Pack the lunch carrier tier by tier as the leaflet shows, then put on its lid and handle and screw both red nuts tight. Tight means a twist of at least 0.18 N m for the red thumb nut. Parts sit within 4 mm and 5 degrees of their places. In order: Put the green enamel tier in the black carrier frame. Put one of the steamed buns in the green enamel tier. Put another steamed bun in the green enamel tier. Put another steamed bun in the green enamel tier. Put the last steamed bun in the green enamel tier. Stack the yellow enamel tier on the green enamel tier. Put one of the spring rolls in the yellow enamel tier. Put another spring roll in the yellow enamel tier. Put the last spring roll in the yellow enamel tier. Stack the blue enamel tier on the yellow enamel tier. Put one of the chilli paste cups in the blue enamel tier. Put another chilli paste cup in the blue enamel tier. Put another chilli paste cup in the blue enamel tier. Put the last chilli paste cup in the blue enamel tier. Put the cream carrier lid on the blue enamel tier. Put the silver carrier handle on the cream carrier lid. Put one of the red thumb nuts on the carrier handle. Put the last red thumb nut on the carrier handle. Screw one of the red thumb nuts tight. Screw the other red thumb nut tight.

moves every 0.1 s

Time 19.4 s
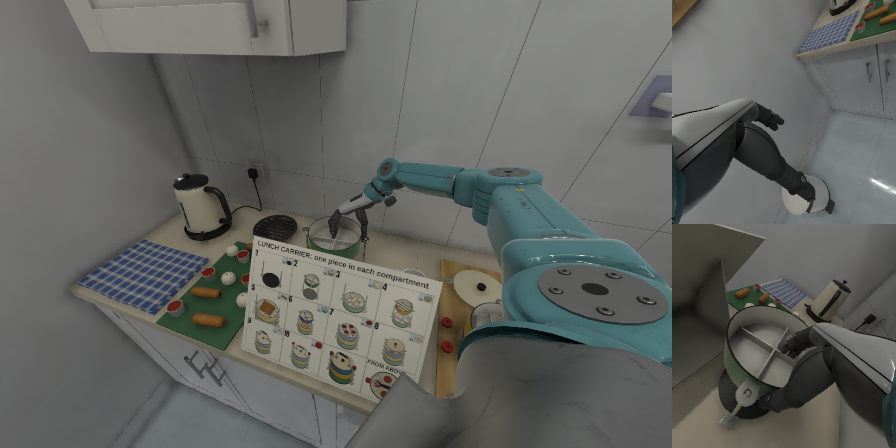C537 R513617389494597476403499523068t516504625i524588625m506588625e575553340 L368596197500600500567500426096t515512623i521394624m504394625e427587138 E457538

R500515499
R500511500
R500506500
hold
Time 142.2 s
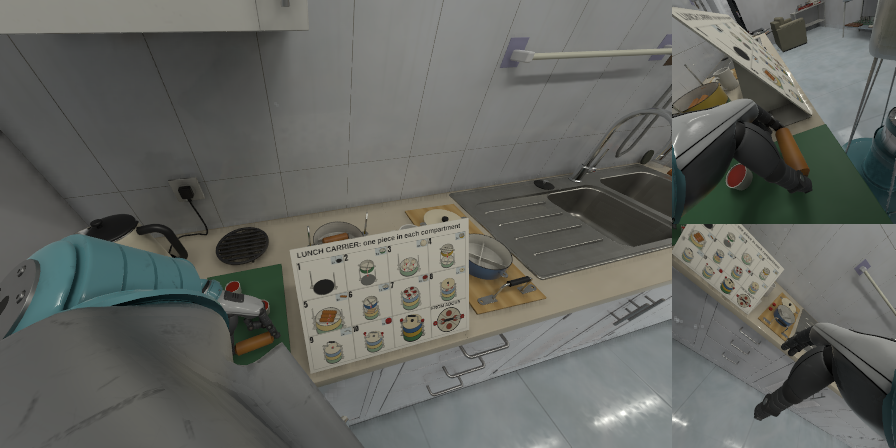C541 R645575238500600500485500599092t515493624i524600626m507600626e612541157 L457635312514592464407500463057t515504625i515406627m506457567e401583256 E546541

L508473547
L508473548
L507473548500501500500
L507473548
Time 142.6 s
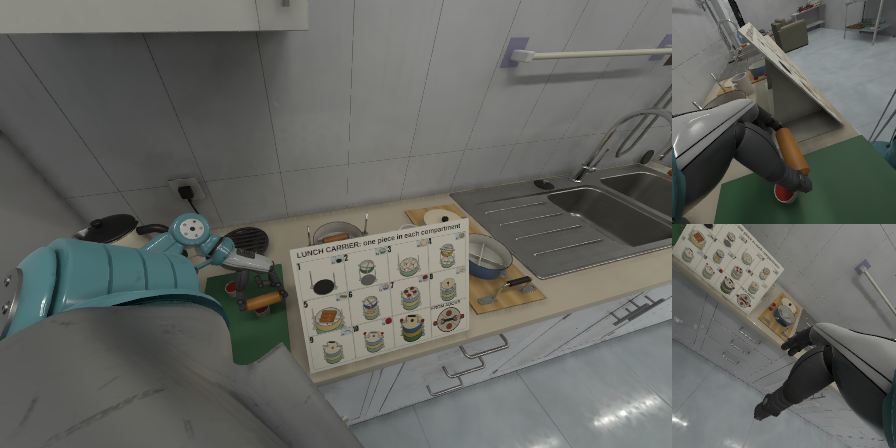C541 R645575238500600500485500599092t515493624i524600626m507600626e612541157 L461624332514592463407499464057t515504625i515406627m506457567e399584277 E546541

L509473548
L511474547
L516476546501501500500
L522478544t501496501m500499499
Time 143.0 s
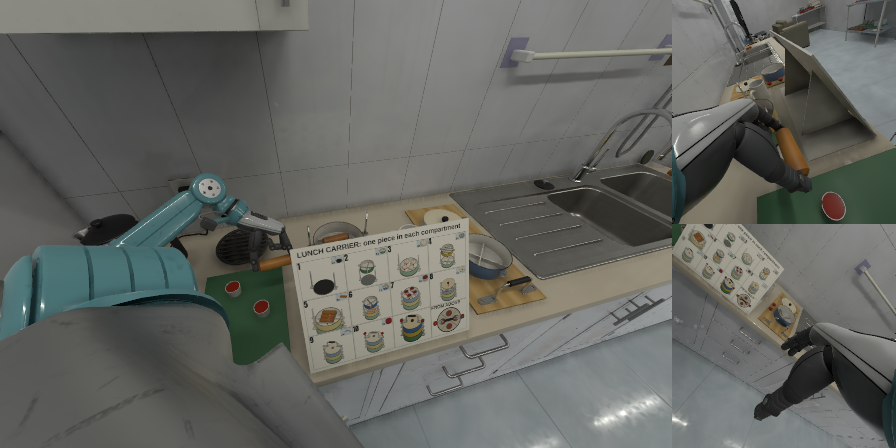C541 R645575238500600500485500599092t515493624i524600626m507600626e613541157 L467613351513592463406500465057t515503625i515406627m506456567e401581299 E546541

L530482540
L538487535500500500500
L545491530500501500500
L549494526
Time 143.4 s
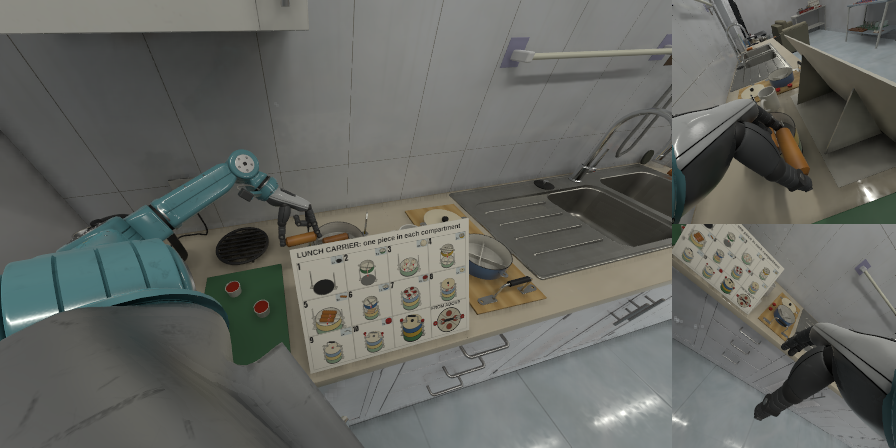C541 R645575238500600500485500599092t515493624i524600626m507600626e613541157 L483608365512592462406499466057t516503625i515406627m506456566e409573320 E546541

L550498523501500499500
L549501521
L545507519501500499500
L539517515
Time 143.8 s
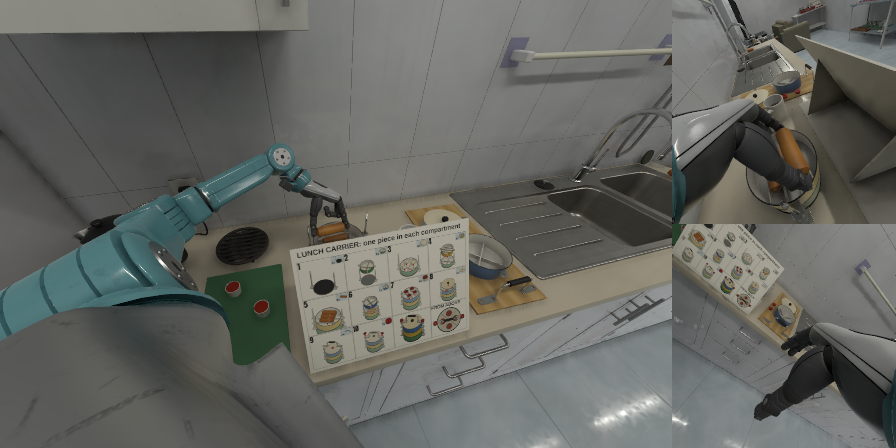C541 R645575238500600500485500599092t515493624i524600626m507600626e612541157 L502609374512592462406499466056t516503625i515406627m506456566e422571333 E546541

L529527509
L518534504
L509538501
L503539500
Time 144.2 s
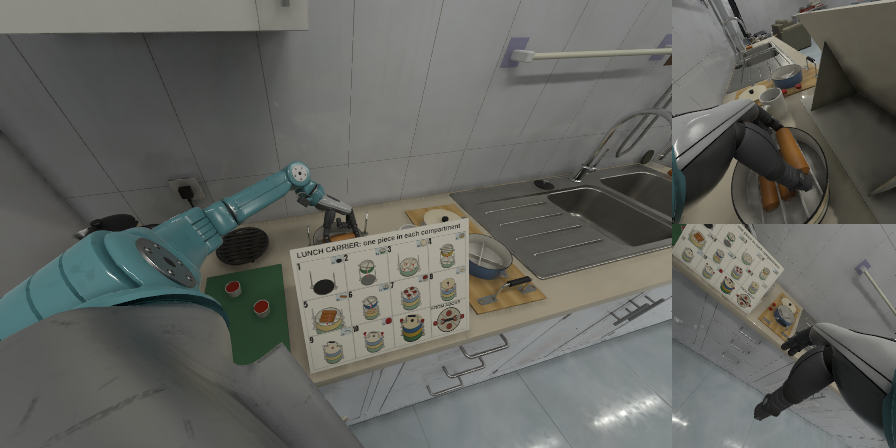C541 R645575238500600500485500599092t515493624i524600626m507600626e613541157 L508623376513592463406500466056t516503625i515406627m506456566e432578334 E546541

L501536500
L500529500
L501520500
L500510499
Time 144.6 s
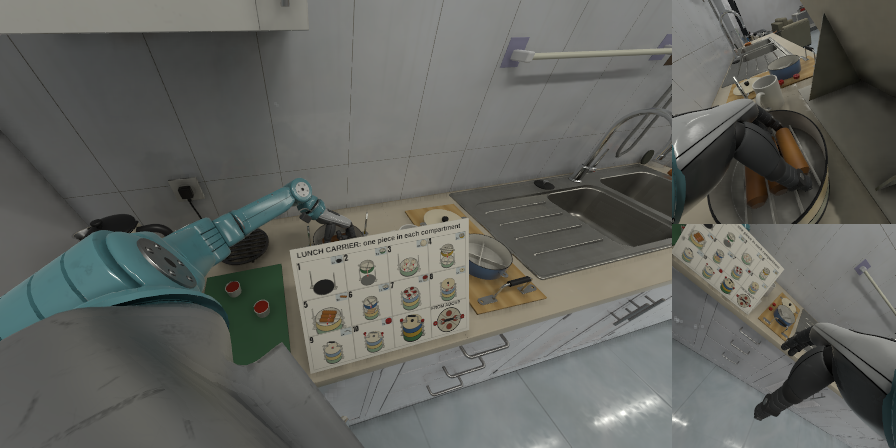C541 R645575238500600500485500599092t515493624i524600626m507600626e612541157 L508634376513592463406500466056t516502625i515406627m506456566e436583332 E546541

Lt500497501
L500500500
Lt499497500
hold
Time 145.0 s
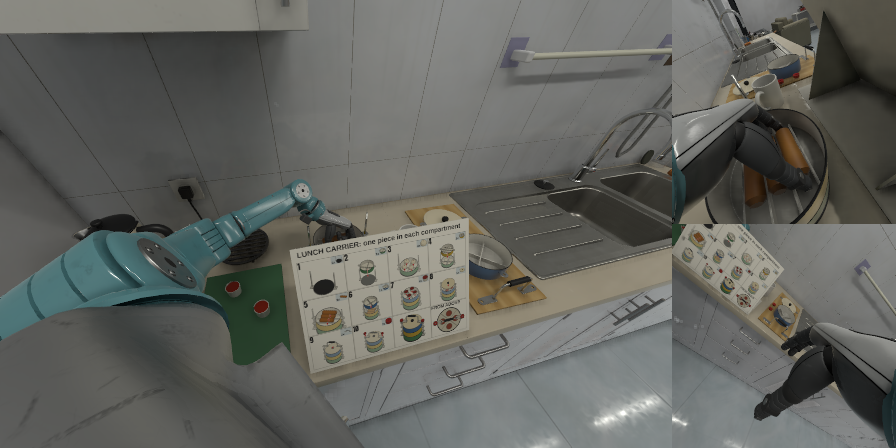C541 R645575238500600500485500599092t515493624i524600626m507600626e612541157 L508634376513592463406500466056t515502625i515406627m506456566e436584332 E546541

L501501500500501500500
L501502501i500499500
Lt500499500
L500499500t500501500
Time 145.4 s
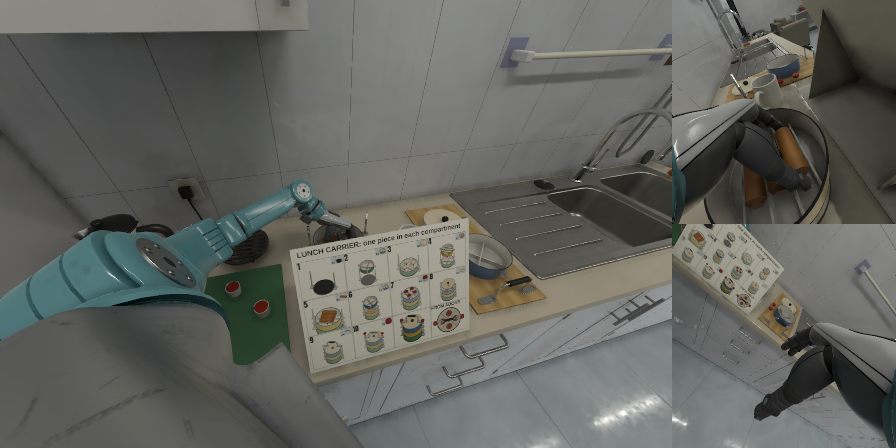C541 R645575238500600500485500599092t515493624i524600626m507600626e612541157 L509635376513592463406500467056t515502625i515405627m506456566e437584332 E546541

L500489500
L499477500
L496462500501498501500
L491454499501495502500i500495499m500501508
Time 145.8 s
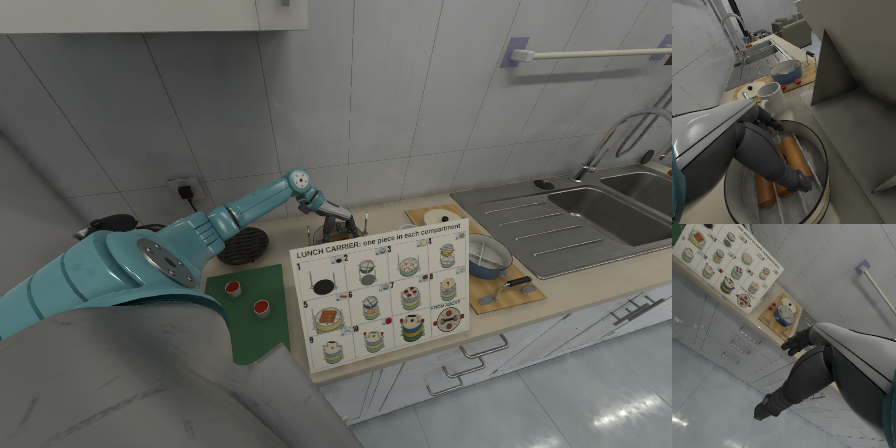C541 R644575238500600500485500599092t515493624i524600626m507600626e612541157 L507623376513593464406499465057t515503625i515405627m506456566e433580333 E546541

L481459498502489503500t501494500i500501499
L472473496503485504500t501490500i500505499
L468486495504482505500t500491500i500506499
L468494495504482505500t500491499m500500501e462475482
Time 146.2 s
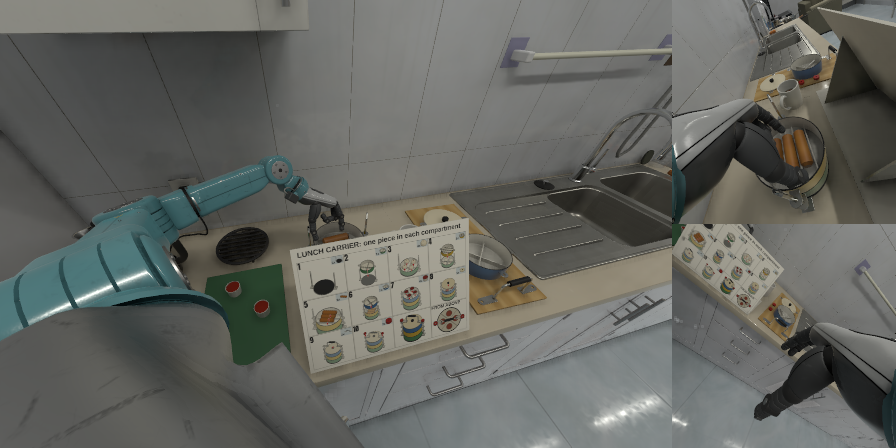C541 R645575238500600500485500599092t515493624i524600626m507600626e613541157 L496613375514595472416496445045t515494625i515410626m506457574e417569330 E546541

L469498494504482505500t500498500i500506499e469487478
L468500494504482506500t500498500i500508500
L467500495504482506500t500498500i500504500
L466499496504481506500i500503500
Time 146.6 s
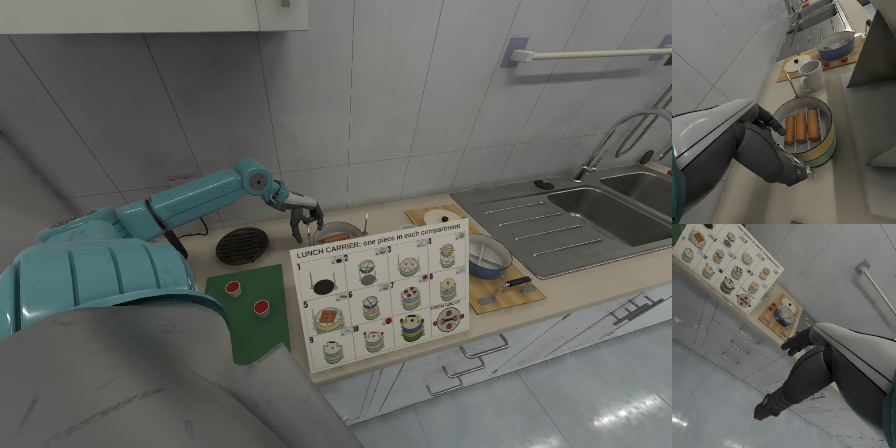C541 R645575238500600500485500599092t515493624i524600626m507600626e612541157 L483613373513597482434495425038t515490625i515417626m506457574e406567320 E546541

L466499495504481506500t500502500i500499500
L466499495504481506500t500498500i500504500m500500499
L467500495504481506500t499500500i500501500m500499500
L467500496504481506500t500498500i500502500m500500499
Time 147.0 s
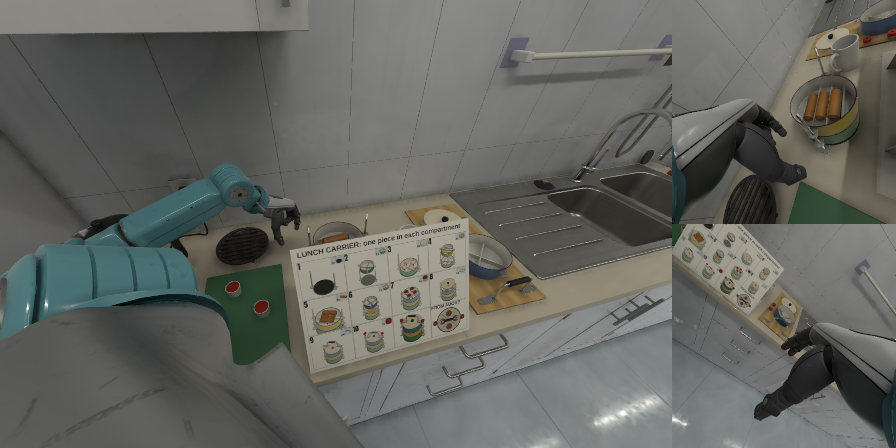C541 R645575238500600500485500599092t515493624i524600626m507600626e612541157 L469612372509599491457496410036t515489625i515419626m506456574e401573307 E546541

L467501496504482506500i500499500m500500501
L468502495503482506500
L469509495503482506500
L472517496503484506500
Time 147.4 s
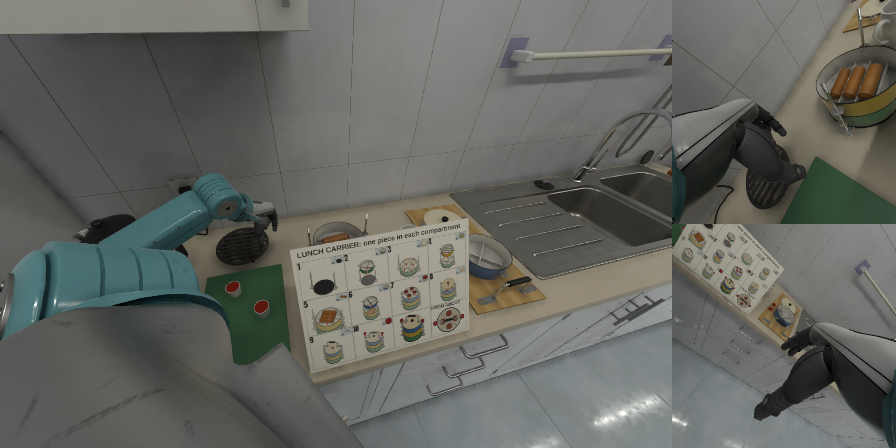C541 R645575238500600500485500599092t515493624i524600626m507600626e612541157 L455614371503600498482499402036t515489625i515418626m506456575e398577298 E546541

L481523497502489504500
L492523499501495502500
L498515500
hold
